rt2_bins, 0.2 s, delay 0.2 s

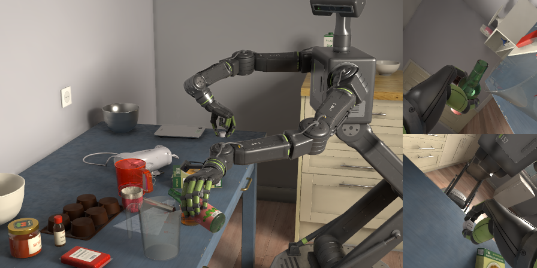R 455 -25 120, -1 0 -100, -100 8 1, 19, tips 15 28 124, 25 61 125, 6 62 125, -10 43 56, -22 42 51. L 579 752 148, 11 65 -75, -45 -64 -62, 32, tips 17 -19 124, 24 -62 125, 4 -69 126, -12 -73 121, -28 -69 109. Camera 588 2037 753, -2 -96 -29, -100 3 -1

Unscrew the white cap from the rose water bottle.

0 128 128 128 128 128 128 243 128 128 128 128 128 128 128 128 128 128 128 128 128 128 128 128 129 130 136 136 128 209 128 128 128 128 128 128 128 128 128 128 128 128 128 129 128
